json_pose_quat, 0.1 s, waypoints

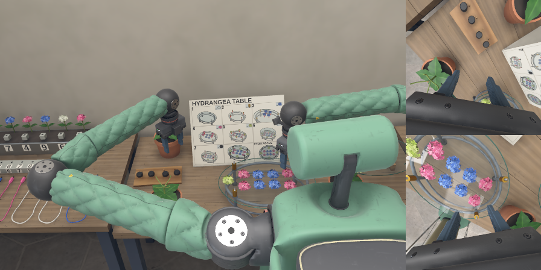R 553 13 215, 1 1 -100, 69 -72 0, 60. L 658 447 232, 0 0 -100, 68 -73 0, 60. Camera -555 257 1168, 80 5 -59, 1 -100 -7
{"right": {"position": [0.553, 0.013, 0.215], "rotation": [0.001, -0.929, -0.371, -0.004], "gripper": 0.060}, "left": {"position": [0.658, 0.447, 0.232], "rotation": [0.000, -0.931, -0.364, 0.000], "gripper": 0.060}}

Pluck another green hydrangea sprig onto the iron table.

{"right": {"position": [0.537, -0.064, 0.231], "rotation": [0.000, -0.932, -0.363, 0.000]}, "left": {"rotation": [0.000, -0.933, -0.360, -0.002]}}
